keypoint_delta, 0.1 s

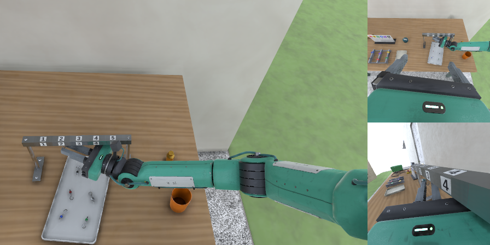R -225 781 495, -96 -9 27, 27 0 96, 14. L -217 443 102, -12 63 77, 99 14 4, 110. Camera 902, 13 77 63, 99 -16 0

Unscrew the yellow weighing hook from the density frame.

R498500500499500501499499501 L500500500
